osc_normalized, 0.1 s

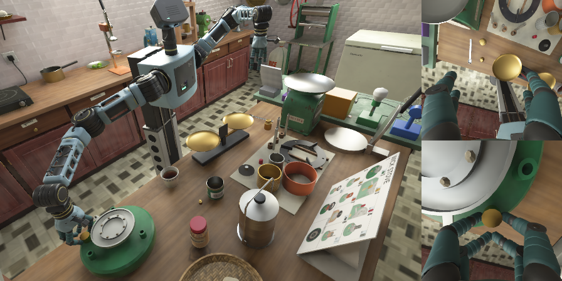R 44 -745 81, 0 0 -100, 5 -100 0, 27, tips 19 -21 130, 19 22 131, -19 6 127, -19 -6 127. L 435 183 419, 0 0 -100, 0 -100 0, 112, tips 19 66 131, 19 -66 131, -19 -66 131, -19 66 131. Base. Camera 676 -944 815, -34 72 -61, 92 39 -5

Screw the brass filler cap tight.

[0.004, -0.016, 0.001, -0.001, 0.000, 0.271, 0.44, 0.000, -0.014, 0.000, 0.000, 0.016, 0.000, 0.000, 0.015, 0.001, 0.000, -0.015, 0.001, 0.000, 0.000, 0.000, 0.000, 0.000, 0.000, -1.00, 0.000, 0.000, 0.000, 0.000, 0.000, 0.000, 0.000, 0.000, 0.000, 0.000, 0.000, 0.000, 0.000, 0.000, 0.000]
